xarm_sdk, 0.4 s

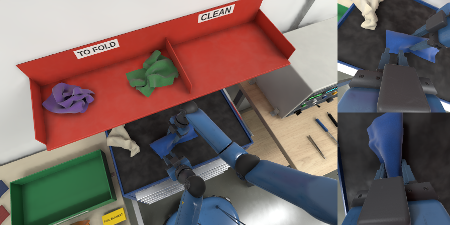R 555 33 28, -9 36 -93, 97 26 0, 42. L 453 93 88, 75 17 -64, 23 -97 0, 24. Base. Camera 238 157 991, 42 -14 -90, -37 -93 -2
right.set_servo_cartesian([554.6, 32.7, 28.2, 179.9, -22.0, 105.0])
right.set_gripper_position(376)
left.set_servo_cartesian([453.1, 93.4, 88.3, 179.6, -50.1, 13.5])
left.set_gripper_position(216)
base.move(0.0, 0.0, 0.0)

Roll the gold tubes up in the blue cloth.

right.set_servo_cartesian([553.3, 31.4, 44.9, 180.2, -22.3, 104.9])
right.set_gripper_position(272)
left.set_servo_cartesian([453.0, 93.2, 88.1, 179.7, -50.1, 13.5])
